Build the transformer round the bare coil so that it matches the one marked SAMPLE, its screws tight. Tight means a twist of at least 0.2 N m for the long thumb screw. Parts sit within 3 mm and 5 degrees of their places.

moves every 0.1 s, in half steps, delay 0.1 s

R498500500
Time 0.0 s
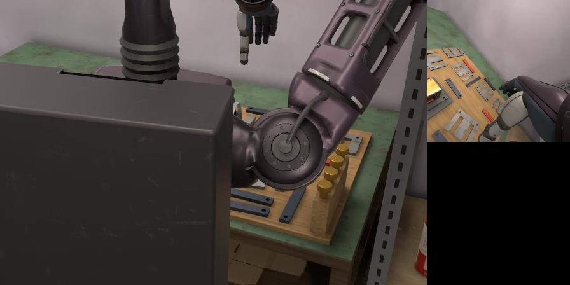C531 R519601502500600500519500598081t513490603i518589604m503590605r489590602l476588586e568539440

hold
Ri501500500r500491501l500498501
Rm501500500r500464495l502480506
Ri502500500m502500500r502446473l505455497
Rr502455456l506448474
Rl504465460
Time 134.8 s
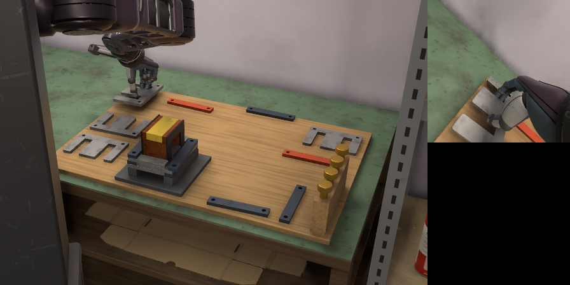C531 R457665589500600499538501593034t512517604i520563605m506563605r492536547l482535543e483596514

Re495540480
Re489542479
Re487540479
R496496498e481540479
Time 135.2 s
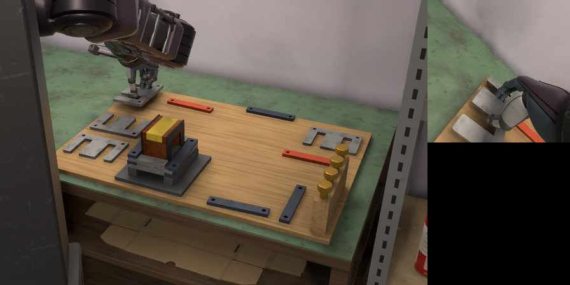C531 R457665589499600499538501593034t512517604i520563605m506563605r492536547l482535543e481604510

Re479538481
Re475536481
Re471536480
R498494498e465532482
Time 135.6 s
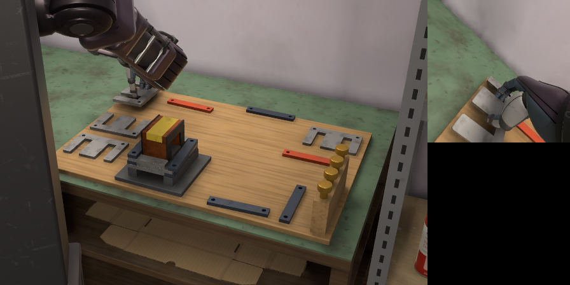C531 R456665589499600499538501593034t512517604i520563605m506563605r492536547l482535543e476612505

Re463530482
Re459526484
Re455524485
Re457520488
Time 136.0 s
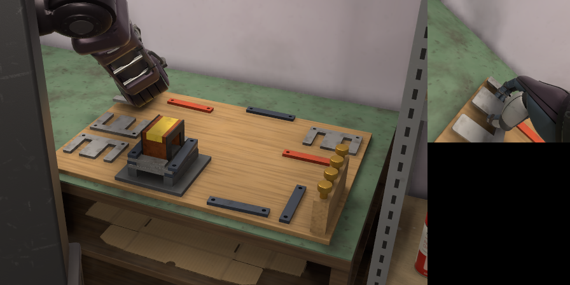C531 R457665589499600499538501593034t512517604i520563605m506563605r492536547l482535543e467618502

R498496498
hold
hold
hold
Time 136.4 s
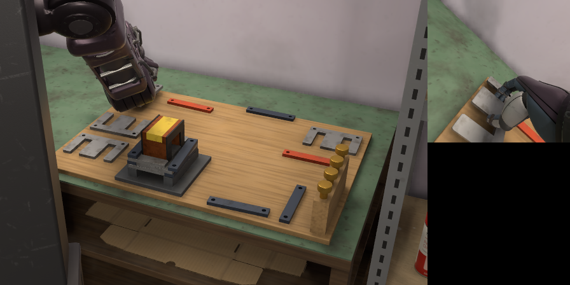C531 R457665589499600499538501593034t512517604i520563605m506563605r492536547l482535543e464619501

R498490498
R498480498e496484500
R498466498e496470500
R498456498e498460500
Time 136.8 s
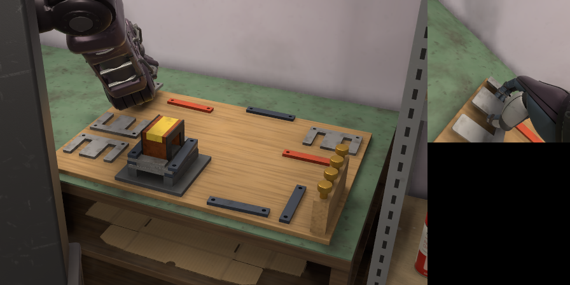C531 R457663589499600499538501593034t512517604i520563605m506563605r492536547l482535543e464618501

R498446496e500458500
R498444498e502456500
R498448498e502456502
R498454498e500458502
